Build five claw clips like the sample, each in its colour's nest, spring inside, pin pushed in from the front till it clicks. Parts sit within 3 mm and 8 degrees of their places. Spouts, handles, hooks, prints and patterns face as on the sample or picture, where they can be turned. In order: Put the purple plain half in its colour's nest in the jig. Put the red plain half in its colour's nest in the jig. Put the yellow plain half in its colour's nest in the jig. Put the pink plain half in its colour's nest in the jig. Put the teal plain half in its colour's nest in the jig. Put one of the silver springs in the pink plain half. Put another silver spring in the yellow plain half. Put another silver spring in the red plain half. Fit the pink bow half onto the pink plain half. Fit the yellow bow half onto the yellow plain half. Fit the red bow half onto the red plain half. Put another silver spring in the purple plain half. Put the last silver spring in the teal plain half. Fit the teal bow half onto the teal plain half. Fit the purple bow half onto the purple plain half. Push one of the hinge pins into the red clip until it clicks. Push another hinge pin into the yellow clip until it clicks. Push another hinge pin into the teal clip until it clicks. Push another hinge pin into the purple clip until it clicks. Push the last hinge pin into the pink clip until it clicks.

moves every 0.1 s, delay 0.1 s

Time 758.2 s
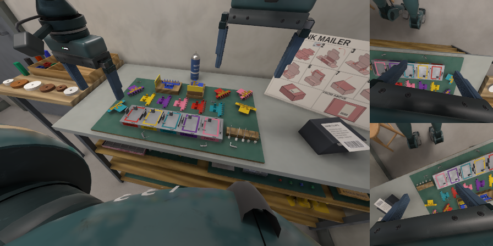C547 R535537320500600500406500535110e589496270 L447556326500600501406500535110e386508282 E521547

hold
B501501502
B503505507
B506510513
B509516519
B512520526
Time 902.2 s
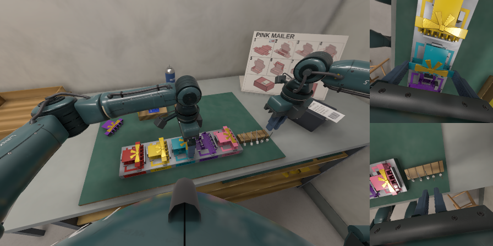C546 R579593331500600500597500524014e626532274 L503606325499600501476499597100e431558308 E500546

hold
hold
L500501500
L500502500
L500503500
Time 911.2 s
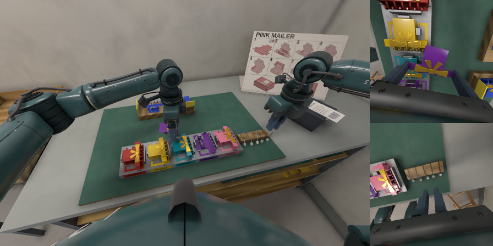C546 R579593331500600500597500524014e626532274 L497601336500600500491500600100e428554308 E500546

L556500487500491500500
L553500488500492500500
L543500490500493499500
L532501493500495499500
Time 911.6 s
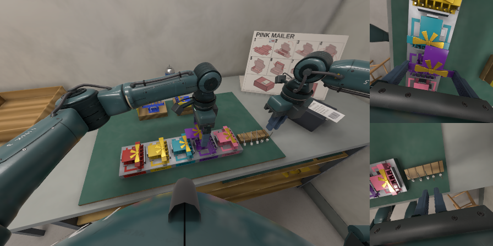C546 R579593331500600500597500524014e626532274 L517601331499600500480500598100e444554310 E500546

L518504496500497499500
L508507498
L502507499500499500500
L500506500
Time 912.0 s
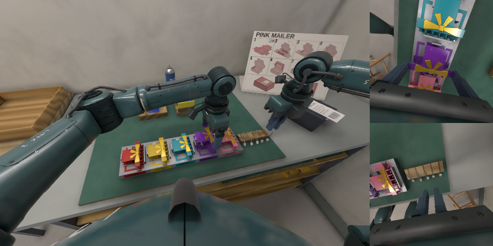C546 R579593332500600500597500524014e626532274 L524603330500600500476500597100e452555310 E500546

L500504500
L500503500
L500503500
hold
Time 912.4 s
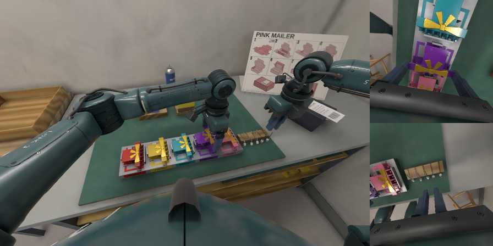C546 R579593331500600500597500524014e626532274 L525605330500600500476500597100e453556309 E500546

L499501500
hold
hold
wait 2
L500500499500501500500
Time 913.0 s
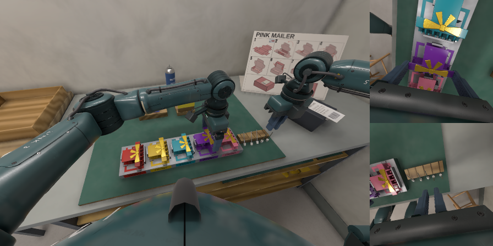C546 R579593331500600500597500524014e626532274 L524605330500600500476500597100e452557309 E500546

L500501499
L500502500
L500502500
L500502500
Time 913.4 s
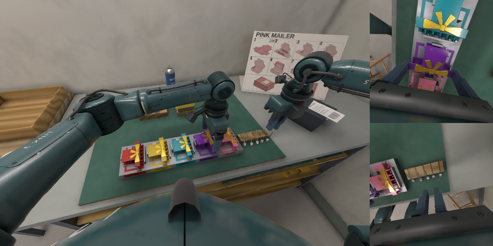C546 R579593331500600500597500524014e626532274 L524606330500600500477500597100e452557309 E500546

L500502500
L500503500
L500503500
L500503500
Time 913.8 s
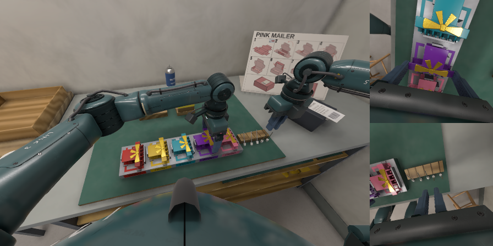C546 R579593331500600500597500524014e626532274 L524607330500600500477500597100e452558309 E500546

L500503500
L500503500
L500503500
L500504500
